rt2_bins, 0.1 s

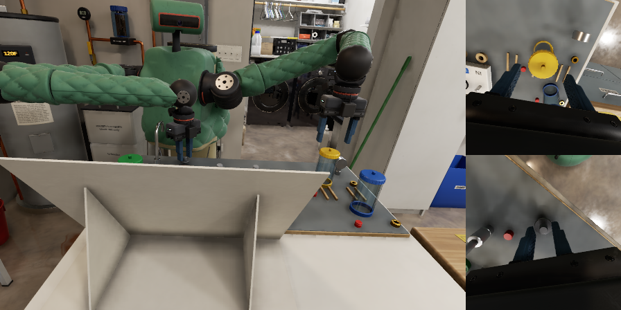R 431 202 943, 0 0 -100, -91 42 0, 29. L 407 664 1068, 0 0 -100, -26 97 0, 74. Base. Camera 1135 521 1314, -88 -19 -43, -24 97 6

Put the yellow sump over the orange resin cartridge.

0 128 128 127 128 128 128 189 128 128 128 128 128 128 84 128 128 128
